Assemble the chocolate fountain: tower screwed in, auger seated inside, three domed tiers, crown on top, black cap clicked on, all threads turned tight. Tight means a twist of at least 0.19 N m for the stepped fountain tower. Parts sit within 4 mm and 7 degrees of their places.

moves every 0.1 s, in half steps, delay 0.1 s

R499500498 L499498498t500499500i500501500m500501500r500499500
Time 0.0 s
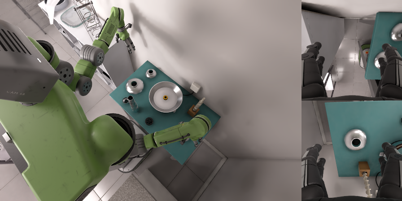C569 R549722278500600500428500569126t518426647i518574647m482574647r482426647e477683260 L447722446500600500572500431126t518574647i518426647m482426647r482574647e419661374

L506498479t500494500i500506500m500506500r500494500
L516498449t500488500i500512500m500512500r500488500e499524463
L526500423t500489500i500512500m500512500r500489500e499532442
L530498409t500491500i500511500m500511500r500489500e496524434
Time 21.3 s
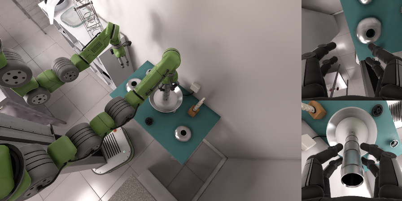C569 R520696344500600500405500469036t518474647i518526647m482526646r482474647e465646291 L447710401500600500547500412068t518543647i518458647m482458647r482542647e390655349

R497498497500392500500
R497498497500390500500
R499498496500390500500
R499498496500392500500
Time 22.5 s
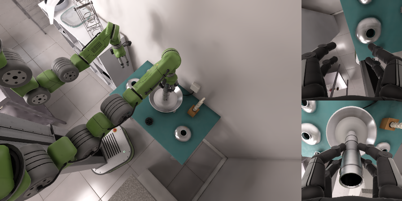C569 R520697345500600500586500449020t519482647i518518647m482518647r482481648e464637290 L447710401500600500547500412068t518543647i518458647m482458647r482542647e390655349

R498498494t499524486i500466479m500467480r500536478
Rt499520490i500471485m500472485r500530484
R498494494502524499500t499520490i500471484m500471485r500530483
R498494494500564500500t499523488i500467481m500468482r500534480
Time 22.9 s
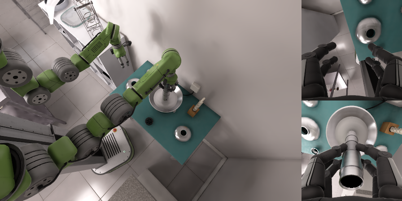C569 R520697345500600500589500454016t519484645i518516645m482516644r482484645e464637290 L447710401500600500547500412068t518543647i518458647m482458647r482542647e390655348

R498494494500596500500t499522489i500468482m500469483r500533481
R498494494500608500500t499523488i500467481m500468482r500534480
R498494494500610500500t499526486i500464477m500464478r500538476
R499494496500608500500t499527485i500462476m500463477r500540474
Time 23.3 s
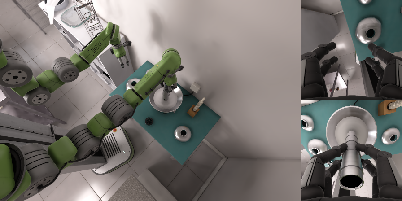C569 R520697345499600500548500412015t519484645i518516644m482516644r482484645e465640290 L447710401500600500547500412068t518543647i518458647m482458647r482542647e390655348

R499494496499608498500
R499494496499608498500
R499494496500610500500
R498494494500610500500
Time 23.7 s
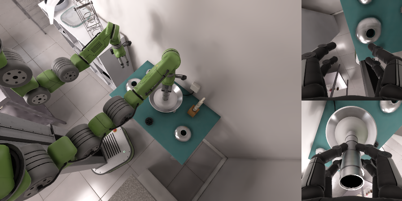C569 R520697345500600500473500404014t520485644i518516644m482516644r482484645e465644290 L447710401500600500547500412068t518542647i518458647m482458647r482542647e390655348

R498494494499608498500i500462475m500462476
R498494494499608498500
R498494494499608498500
R501494496500610500500
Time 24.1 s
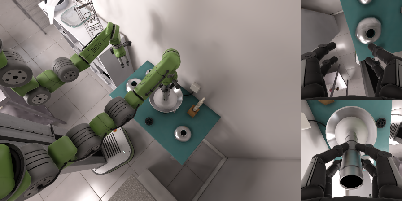C569 R520698345500600500413500451012t521488643i518515644m482516644r482484645e465647290 L447710401500600500547500412068t518543647i518458647m482458647r482542647e390655348

R501494496500610500500
R500494494499608498500
R500494494497608499500
R500494494498608501500
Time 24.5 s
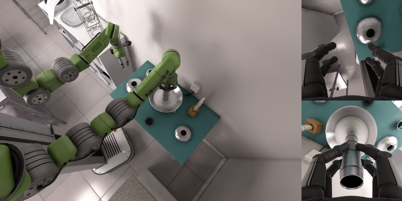C569 R520698345500600501404500527011t521488643i518515644m482516644r482484645e465649290 L447710401500600500547500412068t518543647i518458647m482458647r482542647e390655348

R500494494500608500500
R500494494500610500500
R500494494498610501500
R498494494498608501500
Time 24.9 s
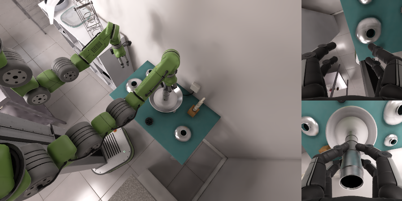C569 R520698345500600501451499587011t521488643i518516644m482516644r482484645e465651291 L447710401500600500547500412068t518543647i518458647m482458647r482542647e390655348

R498494494498608501500
R498494494500608500500
R498494494500608500500
R498494492501608502500
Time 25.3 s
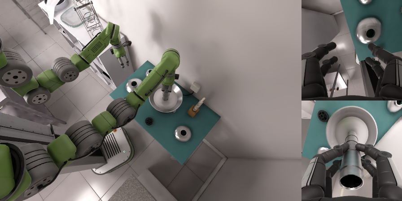C569 R520698345500600500527500596011t521488643i518515644m482515644r482484645e465651291 L447710401500600500547500412068t518542647i518458647m482458647r482542647e390655348

R498494494501608502500t498520489i500465479m500466480r500536478
R498494494500610500500t499507496i500481491m500481491r500520490
R498494492500586500500t499492502i500502501m500502501r500499500
R498494492500544500500t499486503i500511502m500510502r500491501
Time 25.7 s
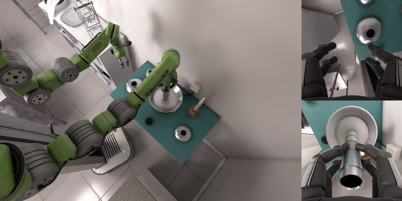C569 R520698345500600500587500550011t522488643i518515644m482515644r482483645e465651291 L447710401500600500547500412068t518542647i518458647m482458647r482542647e390655348

Rt498486503i500512502m500512502r500490501
Rt497490502i500511502r500491502
Rt498497501i500504501m500504501r500496501
Rt499501500i500500499r500500501
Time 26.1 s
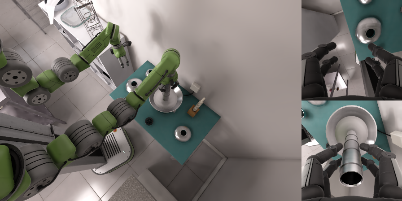C569 R520697344500600500595500532038t519473647i518526647m482526646r482474646e466651291 L447710401500600500547500412068t518542647i518458647m482458647r482542647e390655348

Ri500498499m500499500r500501499
R497500499
R497500499
hold
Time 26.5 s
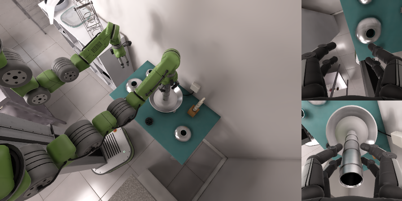C569 R520697344500600499595500532037t518473647i518526646m482527647r482474646e466651291 L447710401500600500547500412068t518543647i518458647m482458647r482542647e390655349

hold
R496498495501458502500
R498498494501414502500
R499498496502392499500
